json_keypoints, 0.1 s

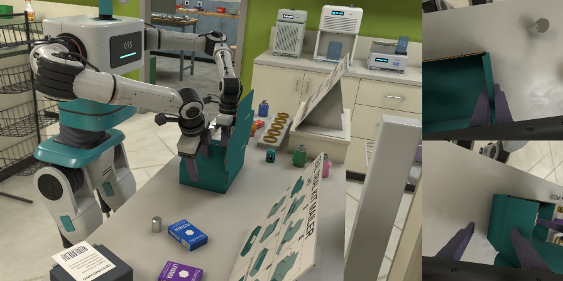R 458 -140 910, 0 49 -87, 1 87 49, 80. L 463 140 829, 1 1 -100, 2 100 1, 9. Base. Camera 764 -1118 1415, -25 89 -38, 95 30 8
{"right": {"points": [458.0, -198.5, 1014.1, 457.9, -183.1, 885.0, 458.8, -96.0, 934.2]}, "left": {"points": [462.1, 139.1, 949.1, 463.4, 154.3, 829.2, 462.9, 125.3, 829.0]}, "base": [0.0, 0.0, 0.000]}

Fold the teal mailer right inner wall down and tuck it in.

{"right": {"points": [459.6, -174.7, 1005.9, 459.7, -158.2, 876.9, 460.5, -71.4, 926.8]}, "left": {"points": [461.8, 139.1, 941.1, 462.3, 152.4, 821.1, 461.9, 125.9, 821.1]}, "base": [-0.1, 0.0, 0.000]}
